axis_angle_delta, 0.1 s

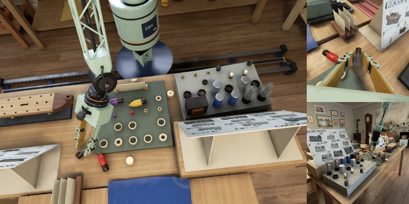R 536 -741 34, 10 -64 -76, -99 -15 0, 42. Base. Camera 963 -644 880, -39 27 -88, 68 73 -8

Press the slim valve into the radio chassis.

position: 0.0 0.0 -0.2; rotation: 0.73 -0.44 0.52 0.1
